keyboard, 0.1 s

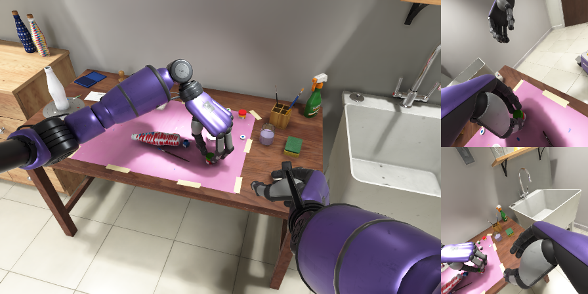R 158 656 551, -52 58 63, 83 17 53, 51, tips 26 43 217, 37 121 219, 7 121 220, -22 121 213, -48 125 191. L -14 837 843, 0 100 0, -86 0 51, 26, tips 26 -54 217, 42 -106 219, 11 -108 218, -17 -71 107, -37 -70 97. Camera 1614, 2 69 72, 100 -3 0

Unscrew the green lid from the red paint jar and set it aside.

L> q7 x15 thumb 0 -2 0 ring 0 0 -2 little 0 0 -1
